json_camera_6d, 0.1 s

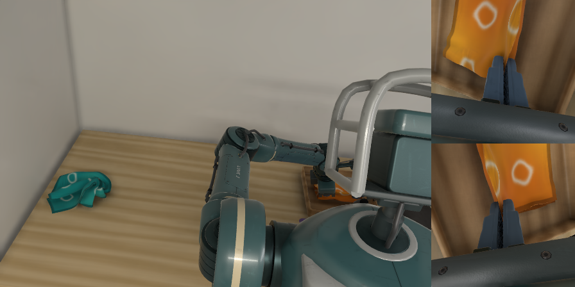R 440 158 1290, -33 48 82, 11 -84 53, 3. L 346 150 1293, 23 54 81, -10 84 -54, 3. Base. Camera 1675, 8 -82 -57
{"right": {"position": [0.440, 0.158, 1.290], "rotation": [-0.938, -0.261, -0.226, 0.105, -0.839, 0.533], "gripper": 0.003}, "left": {"position": [0.346, 0.150, 1.293], "rotation": [0.969, -0.044, -0.244, -0.098, 0.838, -0.538], "gripper": 0.003}, "base": [0.000, 0.000, 0.000]}

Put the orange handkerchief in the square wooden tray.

{"right": {"position": [0.439, 0.172, 1.288], "rotation": [-0.939, -0.264, -0.218, 0.102, -0.823, 0.559], "gripper": 0.000}, "left": {"position": [0.343, 0.165, 1.291], "rotation": [0.970, -0.047, -0.237, -0.097, 0.820, -0.563], "gripper": 0.000}, "base": [0.000, 0.000, 0.000]}
